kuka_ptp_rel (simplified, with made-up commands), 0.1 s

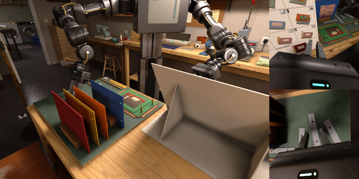R joints 61 69 -82 98 -62 -40 -22, 496 -570 51, 34 -35 -87, -72 -69 0, 37. L joints 56 5 -41 53 -60 -4 -162, 665 -68 135, 20 -86 -48, -98 -14 -15, 15. Torso joints 830. Base. Camera 1156 -391 413, -86 17 -48, 19 98 0

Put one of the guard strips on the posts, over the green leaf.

R: PTP_REL {A1 -0.88, A2 -0.32, A3 -0.26, A4 -0.79, A5 1.65, A6 -0.16, A7 -0.91}
L: PTP_REL {A1 -0.07, A2 0.04, A3 0.04, A4 0.23, A5 -0.01, A6 -0.10, A7 0.09}
